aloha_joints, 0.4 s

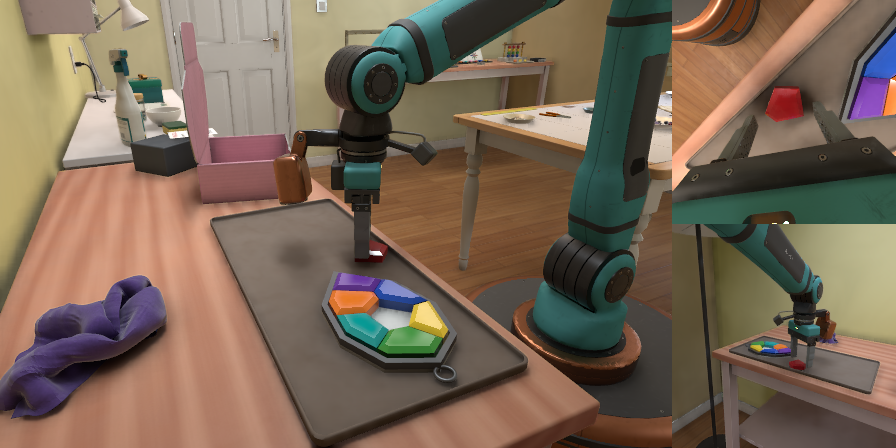R joints 21 -2 116 0 67 30, 568 -198 34, 0 0 -100, 79 62 0, 78. Camera 1039 199 326, -66 -63 -40, -69 73 -1
[0.373, -0.041, 2.020, 0.002, 1.162, 0.529, 0.71]

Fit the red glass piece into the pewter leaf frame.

[0.373, -0.036, 2.031, 0.002, 1.146, 0.529, 0.71]
